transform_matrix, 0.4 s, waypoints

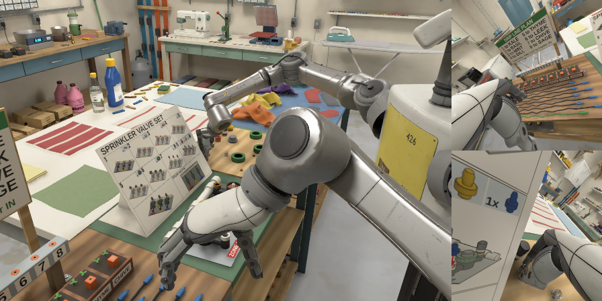R 594 -591 871, 0 0 -100, 42 -91 0, 3, tips 16 37 134, 17 64 136, 7 48 75, -11 44 66. L 560 333 1179, 0 0 -100, -100 0 0, 104, tips 9 10 133, 25 -112 135, 6 -113 135, -11 -113 131. Base. Camera 560 716 1567, -4 -89 -46, -100 4 1
right matrix: 0.906 0.423 0.004 0.594 0.423 -0.906 -0.003 -0.591 0.003 0.004 -1.000 0.871; gripper: 0.003; thumb: 0.016 0.037 0.134; index: 0.017 0.064 0.136; middle: 0.007 0.048 0.075; ring: -0.011 0.044 0.066
left matrix: 0.000 -1.000 -0.002 0.560 -1.000 0.000 0.001 0.333 -0.001 0.002 -1.000 1.179; gripper: 0.104; thumb: 0.009 0.010 0.133; index: 0.025 -0.112 0.135; middle: 0.006 -0.113 0.135; ring: -0.011 -0.113 0.131
base: 0.000 0.000 0.000

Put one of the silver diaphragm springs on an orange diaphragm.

right matrix: 0.903 0.429 -0.006 0.593 0.429 -0.903 -0.002 -0.591 -0.006 -0.001 -1.000 0.892; gripper: 0.000; thumb: 0.017 0.050 0.130; index: 0.019 0.051 0.131; middle: 0.007 0.048 0.071; ring: -0.011 0.045 0.061
left matrix: 0.000 -1.000 -0.001 0.560 -1.000 0.000 0.001 0.333 -0.001 0.001 -1.000 1.179
base: 0.000 0.001 0.000
